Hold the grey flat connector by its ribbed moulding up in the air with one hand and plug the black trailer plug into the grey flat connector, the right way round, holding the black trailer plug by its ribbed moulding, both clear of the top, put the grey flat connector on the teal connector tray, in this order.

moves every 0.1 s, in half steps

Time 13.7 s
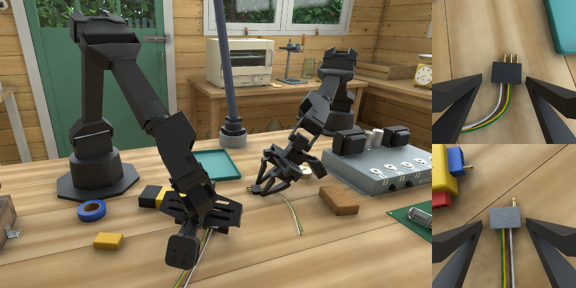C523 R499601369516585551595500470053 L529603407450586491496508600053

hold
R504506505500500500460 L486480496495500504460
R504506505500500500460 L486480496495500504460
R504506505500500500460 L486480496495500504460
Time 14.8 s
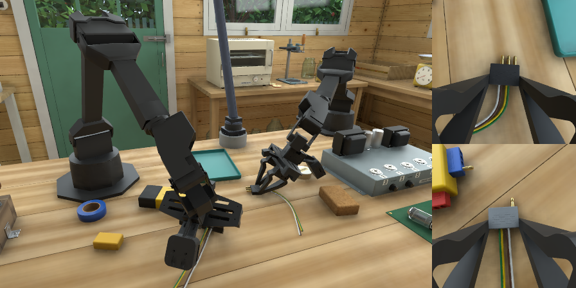C523 R499601369516585551595500469034 L529603407450586491496508600034

R512394519494512499500 L501402504495494504500
R517358535493522498500 L503370510494488505500
R521346560493530498500 L508342519492484506500
R523348581493534498500 L515334532491480507500
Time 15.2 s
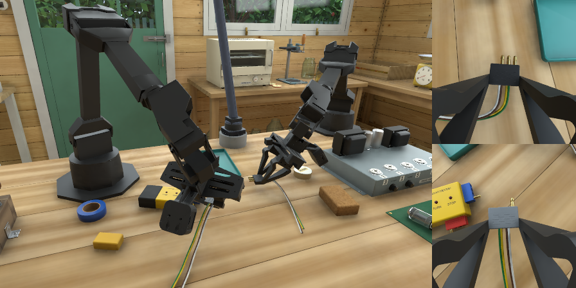C523 R500586374520586548591503458034 L530594409451587489490507599034

R530358596493538498500 L525338544491478507500
R536370604493538495500 L531344552491478507500
R541382613493538495500 L537352557491478507500
R547390618493538495500 L541358565492478506500
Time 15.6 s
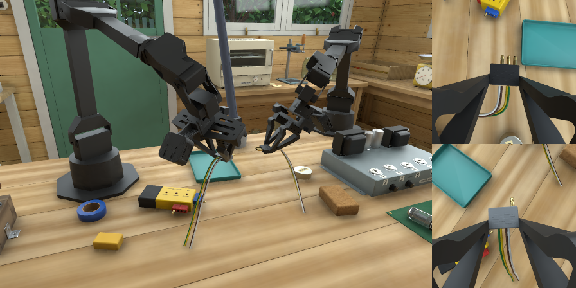C523 R505567389528587540579503438034 L535575417452586482477507597034

R554394623494538492500 L544364572493478508500
R562396627496538488500 L546368578493476508500
R569400629496536485500 L546376584493478508500
R576408629499536486500 L538384584493478508500
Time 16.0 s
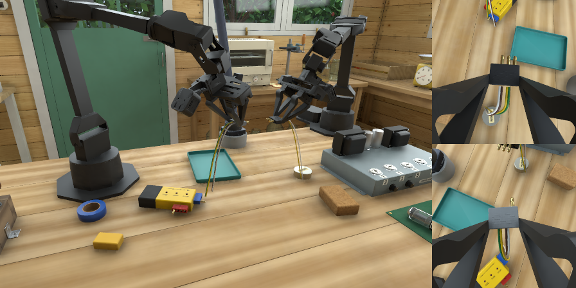C523 R514554409536587532562503421034 L543559428453585476463506593034

R580430618499532488500 L519390576493482508500
R582452604500526490500 L500400561493486508500
R573470577499518493500 L481428538494492505500
R561480554 L475458517497496502500
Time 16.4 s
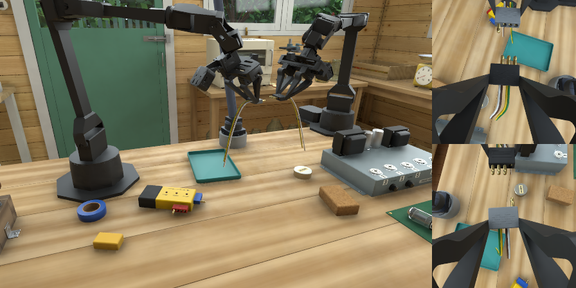C523 R525547427543586526548503412034 L544548438454584471454506589034

R539480530 L478470502
hold
R514482504
hold
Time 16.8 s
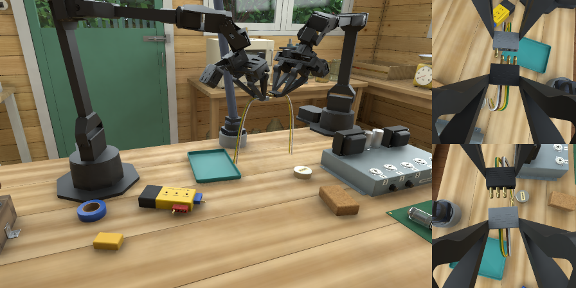C523 R529547431543587525547502412034 L542546439455584471454506588034

hold
hold
hold
hold
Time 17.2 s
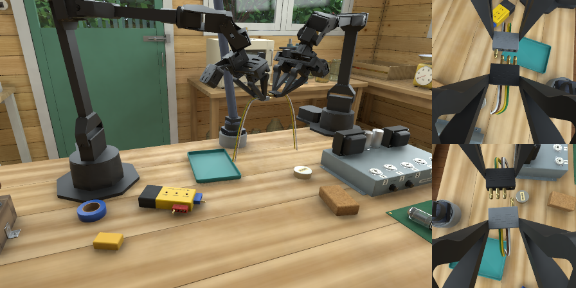C523 R529547431543587525547502411034 L542546439455584471454506588034

hold
hold
hold
L496484498
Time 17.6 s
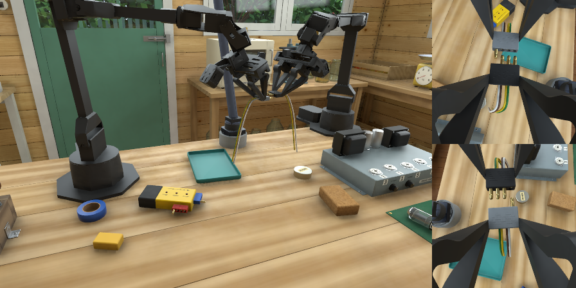C523 R529546431543587525547502411034 L542546439455584471454506588034

hold
hold
hold
hold
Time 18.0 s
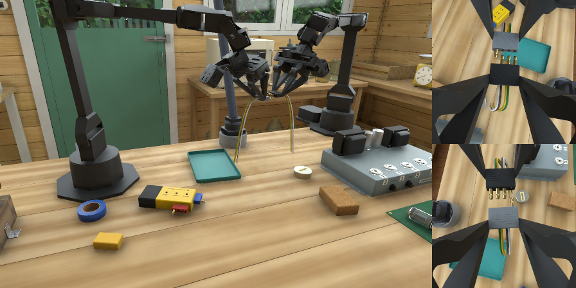C523 R529546431544587525547502411034 L542546438455584471454506588034

hold
hold
hold
hold
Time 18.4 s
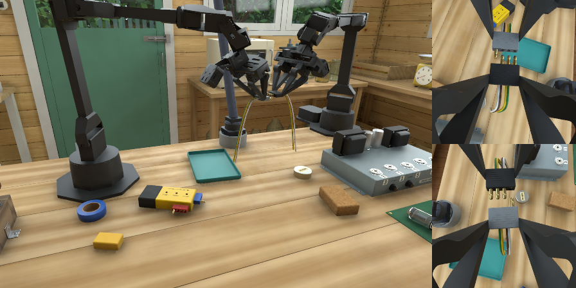C523 R529546431544587525547502411034 L542546438455584471454506588034

L497482500492500503500
L500480503488498504500
L498482504487498506500
L497480505487500506500
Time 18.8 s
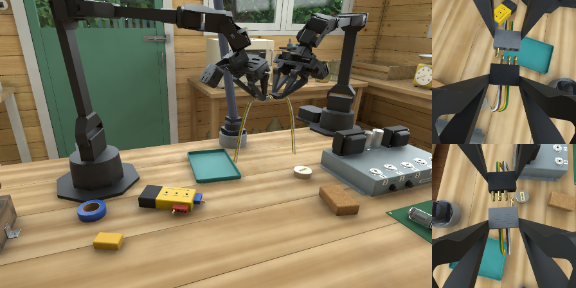C523 R529546431544587525547502411034 L542547438455584468453508588034

L493478501489500506500
L489482496492500503500
L489482496495500504500
hold
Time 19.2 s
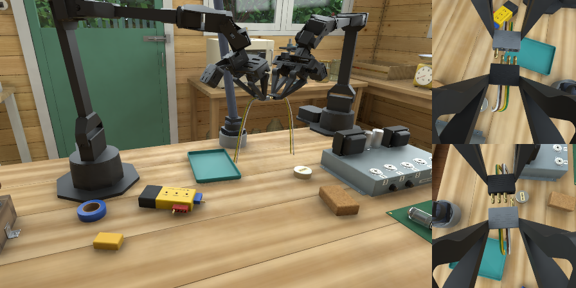C523 R529546431544587525547502411034 L541548438455583466453510588034

hold
hold
L492480496
L488478494
L487478493
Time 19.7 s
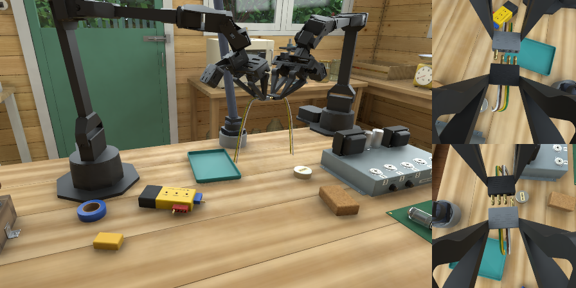C523 R529546431544587525547502411034 L541548438455583466453510588034

L485480494
L485482494
L486482496
hold
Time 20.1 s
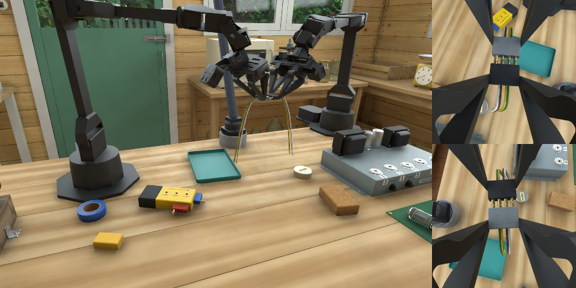C523 R529546431544587525546502411034 L540547437455583466453510588034

hold
hold
hold
hold
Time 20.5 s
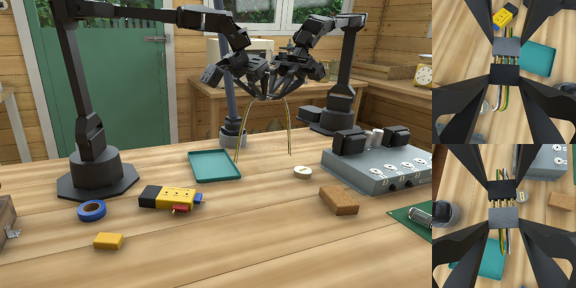C523 R529546430544587524546502411034 L540547437455583466453510588034

R511484517502498493500 L475476504497504505500
R518482532504496492500 L460472511496506508500
R520478548505494491500 L445468521494508512500
R521472562509492488500 L431464529494512515500
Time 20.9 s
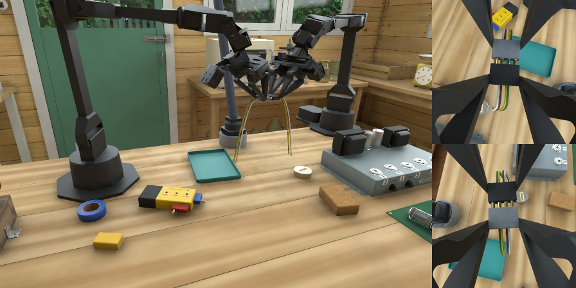C523 R530547431544587525546502411034 L539548436455583467453510588034

R522470570509490488500 L425460534492512516500
R523468574510488487500 L419460539494514518500
R522466577 L418458542
R521466575 L418458542
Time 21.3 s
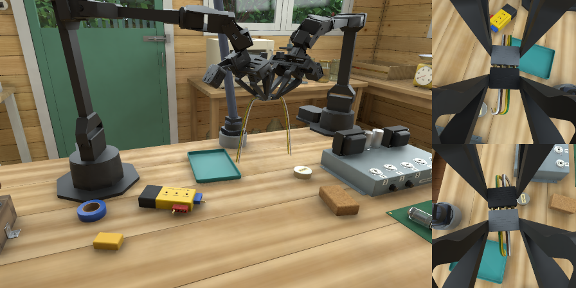C523 R531547433544586526547502412035 L537547437454582467454510588034

R519468566 L426460538
L434462532
R512472541505496491500 L453462522494508512500
R506474521504498492500 L475466510495504509500
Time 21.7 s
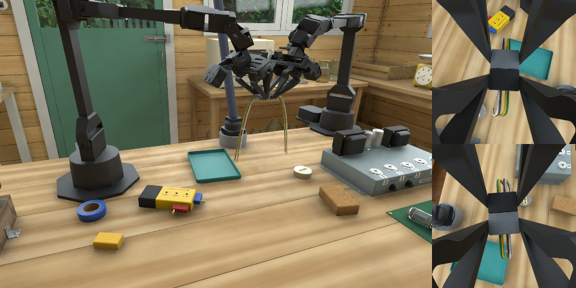C523 R531546433544586526547503412035 L536547437454582467454510588034

R503478500501500494500 L492470499495502507500
R500482487499502496500 L507474489495498504500
R499482483498504497500 L509476488
L510476487
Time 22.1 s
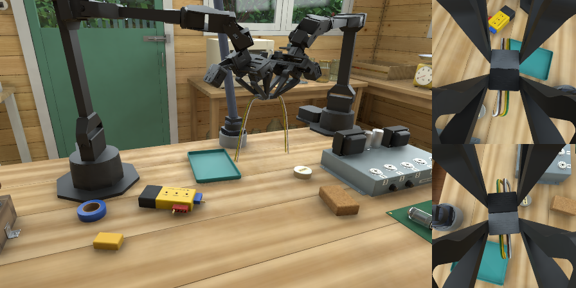C523 R531546433544586526547503412035 L536547437454582467454510588034

hold
hold
hold
hold
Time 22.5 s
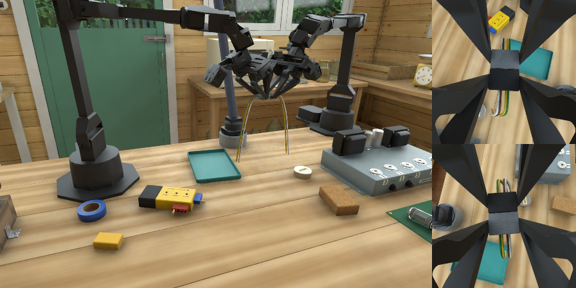C523 R531546433544586526547502412035 L536547437453582467454510588034

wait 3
R497488477 L516478485496496501500
R495490471497504500500 L522478483
L525480483497494500500
R495490474 L523480484
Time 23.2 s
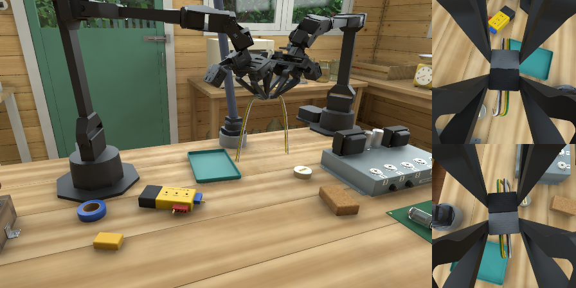C523 R531546433544586526548502412035 L536547437454582467454510588034

R496486485499504498500 L511476489497496502500
R499484496500502497500 L501474494495500504500
R500482500 L498474497
R500482500502502496500
hold
hold
L498474497497500505518
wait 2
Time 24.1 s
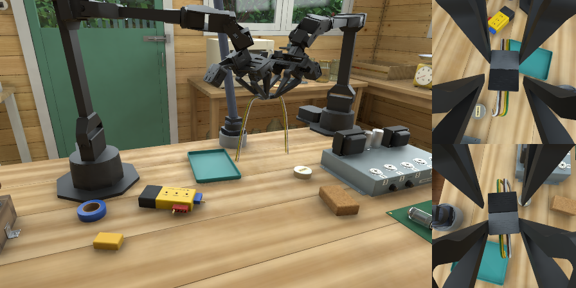C523 R531546433544586526547503412035 L536547437453582467455509589051

hold
hold
L499476496
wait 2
L506460501
L516444508497502505500
L533438520500502500500
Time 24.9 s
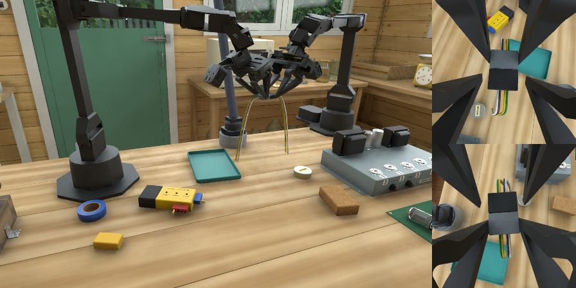C523 R531546433544586526547503412035 L536546438454583468455509589052

R498482501499498496500 L552434533503502498500
R483484514498490497500 L570434544505502496500
R465488527494476499500 L584440551506504495500
R441508541491456502500 L595454555508504494500
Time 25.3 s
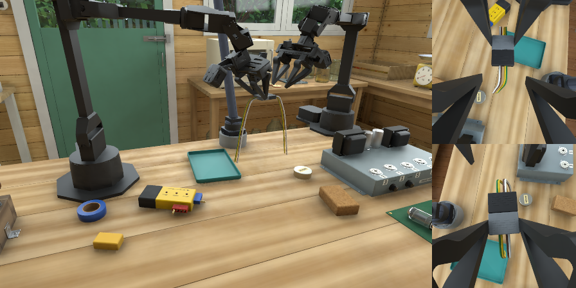C523 R530547434542587526551502414035 L545540443456586473457507590052

R426530548491442502500 L600464556509504493500
R425564541491432502500 L596472554509504493500
R431592529494430505500 L590478549509504493500
R437604517495428504500 L577482543508502494500
